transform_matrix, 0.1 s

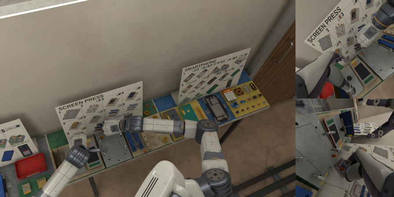R 584 5 77, 61 4 -79, -2 100 3, 1, tips 15 34 124, 16 56 126, 6 45 63, -10 43 56, -22 42 51. L 480 150 172, 0 0 -100, -99 17 0, 96, tips 15 12 123, 21 -106 124, 4 -106 125, -13 -107 122, -28 -104 102. Base. Camera -12 158 1404, 44 -27 -86, -40 -91 8
right matrix: -0.789 -0.020 0.614 0.584 0.003 0.999 0.036 0.005 -0.614 0.030 -0.789 0.077; gripper: 0.001; thumb: 0.015 0.034 0.124; index: 0.016 0.056 0.126; middle: 0.006 0.045 0.063; ring: -0.010 0.043 0.056; little: -0.022 0.042 0.051
left matrix: -0.169 -0.986 -0.002 0.480 -0.986 0.169 -0.002 0.150 0.002 0.002 -1.000 0.172; gripper: 0.096; thumb: 0.015 0.012 0.123; index: 0.021 -0.106 0.124; middle: 0.004 -0.106 0.125; ring: -0.013 -0.107 0.122; little: -0.028 -0.104 0.102
base: 0.000 0.000 0.000

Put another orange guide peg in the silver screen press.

right matrix: -0.788 -0.026 0.615 0.585 0.003 0.999 0.046 0.006 -0.615 0.038 -0.788 0.051; gripper: 0.000; thumb: 0.017 0.046 0.121; index: 0.019 0.043 0.121; middle: 0.006 0.045 0.062; ring: -0.011 0.044 0.055
left matrix: -0.170 -0.986 -0.002 0.479 -0.986 0.170 -0.003 0.150 0.003 0.002 -1.000 0.172
